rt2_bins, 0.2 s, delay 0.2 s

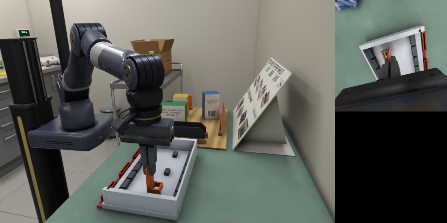R 519 -444 951, 0 0 -100, -100 5 0, 3. Base. Camera 667 -911 1254, -20 93 -32, 98 20 -3

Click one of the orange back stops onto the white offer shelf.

0 127 129 120 128 128 128 255 128 128 128
